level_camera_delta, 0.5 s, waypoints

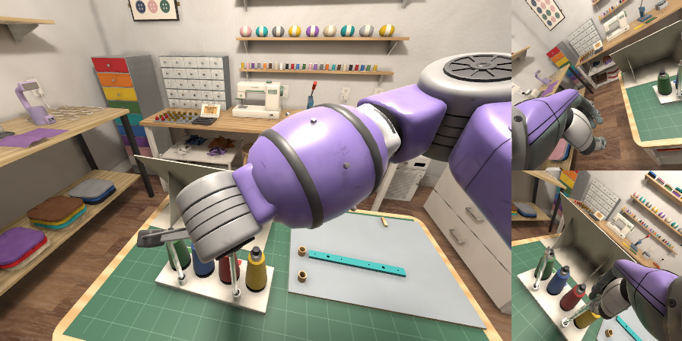R -50 340 257, 1 100 3, -1 -3 100, 2, tips 15 38 124, 24 54 125, 6 55 125, -11 43 56. L -475 243 141, 0 100 0, 19 0 -98, 24, tips 15 -28 124, 24 -66 125, 6 -67 126, -10 -40 66. Base. Camera 559, 0 54 84, 100 0 0

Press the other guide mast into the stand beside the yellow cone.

R501513501499500500498t501512496i499494498m500494498r500500500 L500500500500500500501t500500500i500500500m500500500r500500500 B500500500
